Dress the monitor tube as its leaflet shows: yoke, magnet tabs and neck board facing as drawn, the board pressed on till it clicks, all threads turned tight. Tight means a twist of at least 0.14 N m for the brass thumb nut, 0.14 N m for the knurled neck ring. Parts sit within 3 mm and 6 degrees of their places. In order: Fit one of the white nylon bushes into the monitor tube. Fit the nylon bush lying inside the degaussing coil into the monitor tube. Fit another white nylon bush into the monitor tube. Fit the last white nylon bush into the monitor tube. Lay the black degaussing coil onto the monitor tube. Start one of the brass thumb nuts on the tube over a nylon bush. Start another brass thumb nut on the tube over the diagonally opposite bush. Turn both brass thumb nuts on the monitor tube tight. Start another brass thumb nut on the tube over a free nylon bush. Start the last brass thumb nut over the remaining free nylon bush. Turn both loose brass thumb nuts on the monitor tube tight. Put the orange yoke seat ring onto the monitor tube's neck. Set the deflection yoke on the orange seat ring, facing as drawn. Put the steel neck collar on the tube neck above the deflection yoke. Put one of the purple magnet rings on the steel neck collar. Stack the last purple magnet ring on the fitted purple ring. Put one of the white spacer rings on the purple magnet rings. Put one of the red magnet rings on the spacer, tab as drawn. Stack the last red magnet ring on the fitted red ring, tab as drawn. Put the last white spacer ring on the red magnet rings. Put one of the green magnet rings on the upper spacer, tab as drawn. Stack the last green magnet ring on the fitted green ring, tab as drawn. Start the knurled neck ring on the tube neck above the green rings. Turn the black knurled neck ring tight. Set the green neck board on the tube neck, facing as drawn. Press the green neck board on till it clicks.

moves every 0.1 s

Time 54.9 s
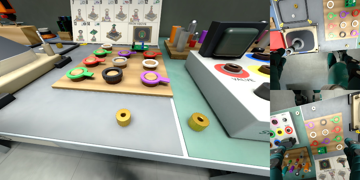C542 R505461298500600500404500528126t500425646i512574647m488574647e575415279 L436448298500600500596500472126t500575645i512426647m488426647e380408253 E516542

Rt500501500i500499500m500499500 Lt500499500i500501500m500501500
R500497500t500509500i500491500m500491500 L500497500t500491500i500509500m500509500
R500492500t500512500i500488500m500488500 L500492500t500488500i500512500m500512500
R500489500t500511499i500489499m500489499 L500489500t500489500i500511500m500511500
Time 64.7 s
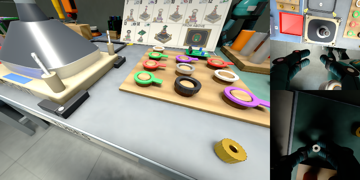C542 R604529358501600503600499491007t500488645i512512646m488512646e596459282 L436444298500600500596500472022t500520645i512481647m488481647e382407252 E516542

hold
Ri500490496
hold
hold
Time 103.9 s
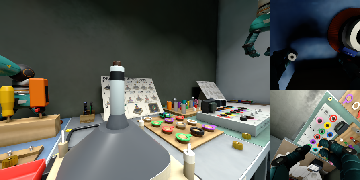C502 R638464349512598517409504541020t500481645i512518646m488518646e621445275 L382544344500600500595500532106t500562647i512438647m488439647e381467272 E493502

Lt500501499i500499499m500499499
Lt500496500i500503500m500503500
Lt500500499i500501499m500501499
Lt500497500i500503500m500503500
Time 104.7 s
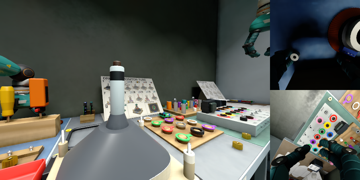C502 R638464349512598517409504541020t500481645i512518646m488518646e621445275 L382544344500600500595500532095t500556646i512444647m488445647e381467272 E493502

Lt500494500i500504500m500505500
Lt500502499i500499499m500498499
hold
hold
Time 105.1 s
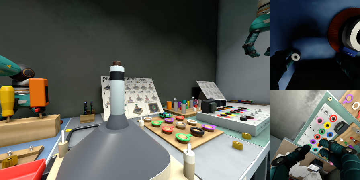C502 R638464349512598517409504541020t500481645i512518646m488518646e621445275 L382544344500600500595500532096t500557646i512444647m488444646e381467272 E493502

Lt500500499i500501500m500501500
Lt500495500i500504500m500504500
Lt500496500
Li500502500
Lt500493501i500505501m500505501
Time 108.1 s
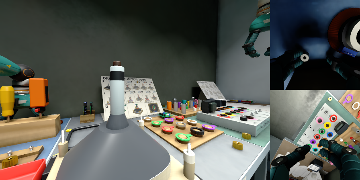C502 R638464349512598517409504541020t500481645i512518646m488518646e621445275 L382544344500600500595500532051t500534646i512466646m488466647e381467272 E493502

Lt500498500i500504500m500504500
Lt500497500i500502500m500502500
Lt500498500i500502500m500503500
Lm500502500
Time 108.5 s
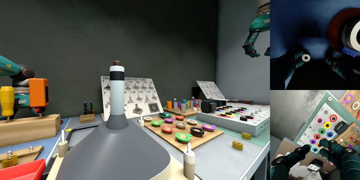C502 R638464349512598517409504541020t500481645i512518646m488518646e621445275 L382544344500600500595500532044t500531645i512469646m488469646e381467272 E493502

Lt500493498i500505499m500505499
Lt500499500i500501500m500501500
Lt500495499i500504500m500504499
Lt500502501i500501501m500500501
Lt500497500i500502500m500502500
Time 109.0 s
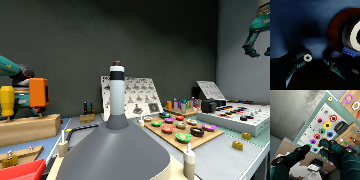C502 R638464349512598517409504541020t500481645i512518646m488518646e621445275 L382544344500600500595500532037t500527645i512473646m488473646e381467272 E493502

Lt500499501i500502501m500502501
Lt500498500i500502500m500502500
Lt500493499i500507499m500506499
Lt500499500i500501500m500501500
Lt500495499i500504499m500504499
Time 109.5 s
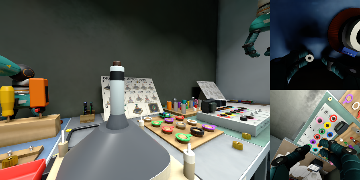C502 R638464349512598517409504541020t500481645i512518646m488518646e621445275 L382544344500600500595500532028t500522645i512477646m488477646e381467272 E493502

Lt500500501i500501500m500501500
Lt500495499i500504499m500504499
Lt500500501i500500501m500500501
Lt500496499i500503500m500503500
Lt500501501i500499501m500499501
Lt500496499i500503499m500503499
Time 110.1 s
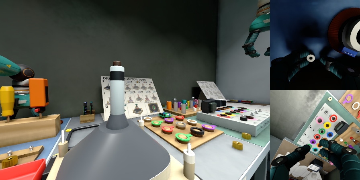C502 R638464349512598517409504541020t500481645i512518646m488518646e621445275 L382544344500600500595500532022t500519645i512480646m488479646e381467272 E493502

Lt500499501i500502500m500502500
Lt500498500i500504500m500504500
Lt500500501
Lt500497499
Lt500500501m500502500
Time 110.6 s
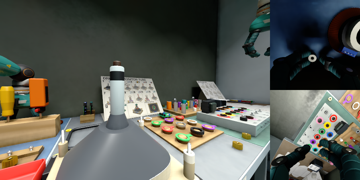C502 R638464349512598517409504541020t500481645i512518646m488518646e621445275 L382544344500600500595500532017t500517645i512483646m488483646e381467272 E493502

Lt500496499i500502499m500503499
Lt500498500i500502500m500502500
Lt500496500i500504500m500504500
Lt500497501i500503501m500503501
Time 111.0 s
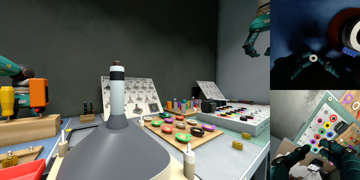C502 R638464349512598517409504541020t500481645i512518646m488518646e621445275 L382544344500600500595500532011t500514645i512485646m488485646e381467272 E493502

Lt500496501i500504501m500504501
Lt500499500i500499500m500500501
Lt500495497i500503498m500503498
Lt500491495i500507496m500507496
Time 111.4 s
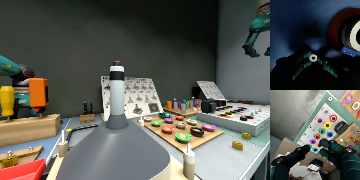C502 R638464349512598517409504541020t500481645i512518646m488518646e621445275 L382544344500600500595500532009t500512646i512486647m488487647e381467272 E493502

Lt500488494i500510496m500510495
hold
hold
L500493500m500509497
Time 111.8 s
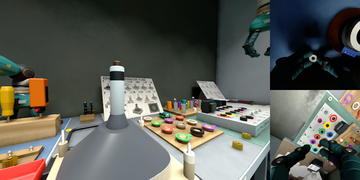C502 R638464349512598517409504541020t500481645i512518646m488518646e621445275 L382544344500600500595500532006t500511644i512487646m488488646e381467272 E493502

L500485500
L500478500
L500472500
L500462500
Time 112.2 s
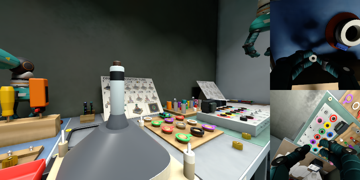C502 R638464349512598517409504541020t500481645i512518646m488518646e621445275 L382535344500600500595500532006t500511644i512487646m488488646e380463270 E493502

L500454500e502478496
L500450500
L500448500
L500448500
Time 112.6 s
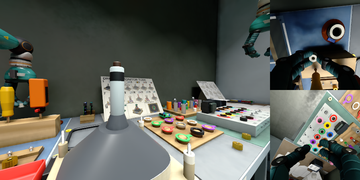C502 R638464349512598517409504541020t500481645i512518646m488518646e621445275 L382514344500600501595500532006t500511644i512487646m488488646e381455269 E493502

L501448499
L503450494
L505454487
L509468473
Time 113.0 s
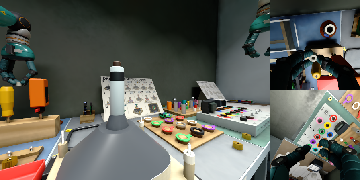C502 R639464349512598517409504541020t500481645i512518646m488518646e621445275 L383492341500600501595500532006t500511644i512487646m488488646e382447267 E493502

L514483460
L515493453
L517498452e479498459
L518503451e482499460
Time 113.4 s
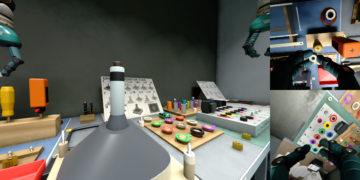C502 R638464349512598517409504541020t500481645i512518646m488518646e621445275 L390487322499600501595500532006t500511644i512487646m488488646e373445251 E493502

L518505451
L517509451
L517512452
L517515453
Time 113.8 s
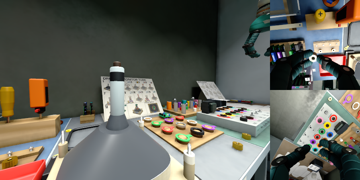C502 R638465349512598517409504541020t500481645i512518646m488518646e621445275 L397491301499600501595501532006t500511644i512488646m488488646e367447234 E493502

L517516454
L516515458
L514513463
L510510473
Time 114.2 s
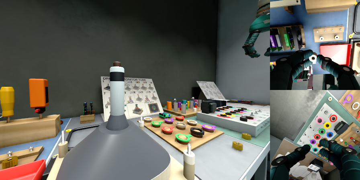C502 R639465349512598517409504541020t500481645i512518646m488518646e621445275 L404497282499600501595501532006t500511644i512488646m488488646e364450220 E493502

L506507482
L503503491
L501501498
hold
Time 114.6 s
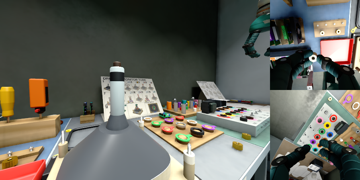C502 R638464349512598517409504541020t500481645i512518646m488518646e621445275 L405499277500600500595500532006t500511644i512488646m488488646e364451216 E493502

hold
L500500500
B500498501
B500495503
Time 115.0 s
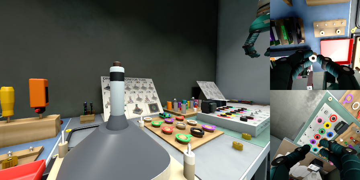C502 R638464349512598517409504541020t500481645i512518646m488518646e622445275 L405499277500600500595500532006t500511644i512488646m488488646e364451216 E493502

B500492504
B500488506
B499484508
B499481510
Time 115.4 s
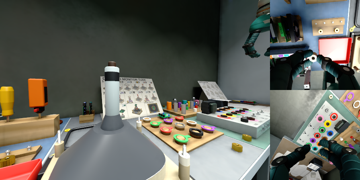C502 R638464349512598517409504541020t500481645i512518646m488518646e622445275 L405499277500600500595500532006t500511644i512488646m488488646e364451216 E493502

B499479511
B500476512
B500474514
B500471515
